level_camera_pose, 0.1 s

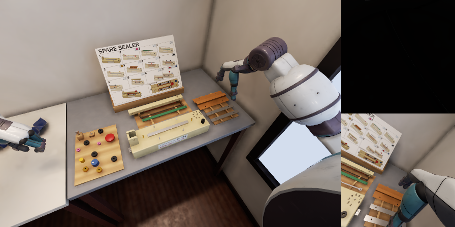R 261 475 588, 0 100 0, -26 0 97, 119, tips 21 -14 152, 30 130 154, 6 130 155. L -516 536 291, 0 100 0, -100 0 4, 12, tips 24 -35 133, 26 -82 135, 8 -54 93. Base. Head -24 48. Camera 1496, 0 75 66, 100 0 0
R565619397500600500474500597119t500500500i500500500m500500500 L371634323500600500400500504012t500500500i500500500m500500500 B500500500 E500500

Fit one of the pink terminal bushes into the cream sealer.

L376639327500600500402500520012i500501500m500500499
